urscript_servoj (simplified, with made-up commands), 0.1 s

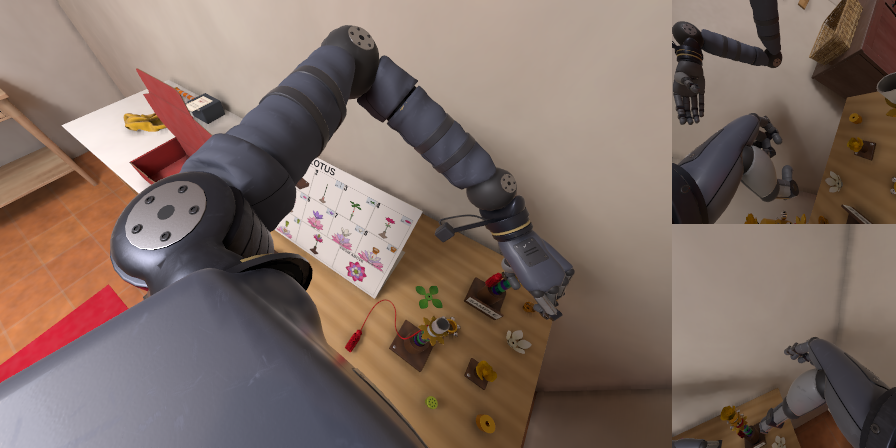R joints 35 47 -1 132 54 -88 79, 510 -232 482, 37 64 -67, 90 -42 9, 96, tips 15 -12 123, 21 106 124, 4 106 125, -13 107 122, -28 104 102. L joints 97 30 -121 101 -12 24 67, 466 -44 265, 20 -43 -88, 41 85 -32, 22, tips 16 -21 107, 16 -73 108, 6 -44 74, -10 -40 66, -21 -39 59. Torso joints 823. Base. Head 52 55. Camera 94 57 723, 35 45 -82, 79 -61 0
right: servoj([0.6031, 0.8141, -0.0091, 2.3068, 0.9427, -1.5360, 1.3756])
right: rq_move(0)
right: set_thumb([0.015, -0.012, 0.123])
right: set_index([0.021, 0.106, 0.124])
right: set_middle([0.004, 0.106, 0.125])
right: set_ring([-0.013, 0.107, 0.122])
right: set_little([-0.028, 0.104, 0.102])
left: servoj([1.7001, 0.5178, -2.1037, 1.7559, -0.2106, 0.4131, 1.1642])
left: rq_move(197)
left: set_thumb([0.016, -0.021, 0.107])
left: set_index([0.016, -0.073, 0.108])
left: set_middle([0.006, -0.044, 0.074])
left: set_ring([-0.010, -0.040, 0.066])
left: set_little([-0.021, -0.039, 0.059])
set_torso([0.823])
set_base([0.000, 0.000, 0.0000])
set_head([0.9090, 0.9633])

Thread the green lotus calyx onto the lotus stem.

left: servoj([1.7145, 0.4315, -2.1205, 1.6834, -0.2515, 0.5151, 1.1369])
left: set_little([-0.022, -0.039, 0.059])
set_base([0.000, 0.000, -0.0001])
